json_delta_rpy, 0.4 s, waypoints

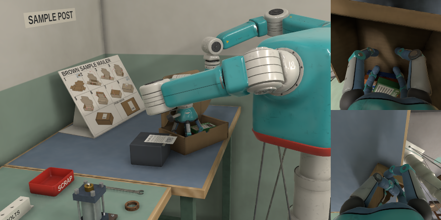R 485 -98 128, -1 -1 -100, -94 33 0, 0, tips 0 24 86, 3 0 108, 0 7 109, -97 0 107. L 441 105 19, -11 0 -99, 67 74 -7, 51, tips 0 35 124, 30 0 123, 0 -29 123, -34 0 124. Base. Camera -445 1093 554, 68 -67 -30, -71 -70 -4

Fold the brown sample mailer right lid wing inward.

{"right": {"position": {"x": -31.0, "y": -43.3, "z": 0.7}, "rotation": {"roll": -1.1, "pitch": 0.2, "yaw": 9.8}, "thumb": {"thumb_x": 0.0, "thumb_y": -1.0, "thumb_z": -1.1}, "index": {"index_x": -11.7, "index_y": 0.0, "index_z": -11.5}, "middle": {"middle_x": 0.0, "middle_y": -12.1, "middle_z": -10.9}, "ring": {"ring_x": -2.7, "ring_y": 0.0, "ring_z": -2.2}}, "left": {"position": {"x": -3.3, "y": 1.8, "z": -12.7}, "rotation": {"roll": -0.4, "pitch": 1.7, "yaw": -0.1}, "grip": 0.41, "thumb": {"thumb_x": 0.0, "thumb_y": 0.3, "thumb_z": 1.3}, "index": {"index_x": 0.5, "index_y": 0.0, "index_z": 0.3}, "middle": {"middle_x": 0.0, "middle_y": -0.4, "middle_z": 0.1}, "ring": {"ring_x": -2.4, "ring_y": 0.0, "ring_z": 1.1}}}
